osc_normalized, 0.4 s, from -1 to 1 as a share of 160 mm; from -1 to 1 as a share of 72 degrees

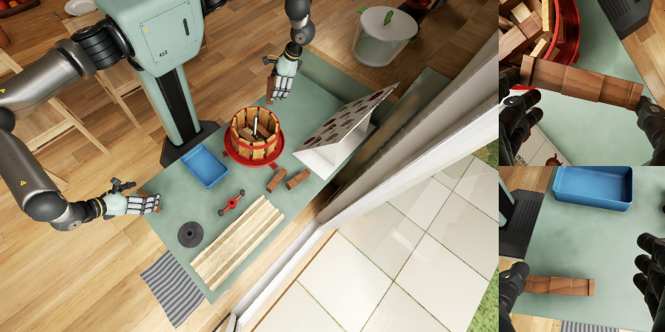R 427 -424 133, -5 72 -69, 97 19 13, 108, tips 0 -64 145, 23 62 146, 0 62 147, -23 62 146. L 463 215 238, -19 -17 -97, -78 63 4, 94, tips 0 62 145, 23 -64 146, 0 -50 147, -23 -49 147. Base. Camera 883 -359 912, -31 33 -89, 70 71 2

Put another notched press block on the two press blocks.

[0.001, -0.002, -0.002, 0.000, 0.000, 0.000, -0.72, 0.000, 0.000, 0.000, 0.000, 0.000, 0.000, 0.000, 0.000, 0.000, 0.000, 0.000, 0.000, 0.064, -0.560, 0.303, -0.005, 0.030, -0.331, -0.26, 0.000, 0.000, 0.000, 0.000, 0.000, 0.000, 0.000, 0.000, 0.000, 0.000, 0.000, 0.000, 0.000, 0.000, 0.000]
